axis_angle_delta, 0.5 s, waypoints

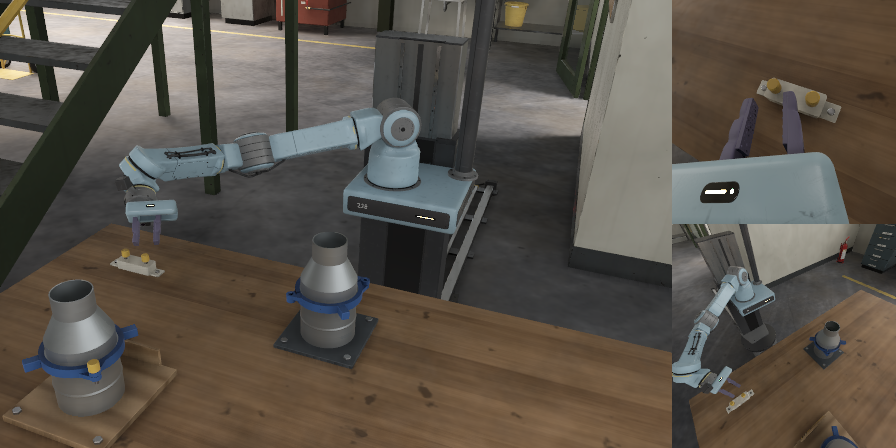R 742 -369 59, 75 43 -50, 49 -87 -1, 30. Camera 1678 415 706, -83 -30 -46, -35 93 3

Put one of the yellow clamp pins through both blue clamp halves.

position: 2.4 2.0 -1.9; rotation: -0.44 -0.62 0.65 0.7
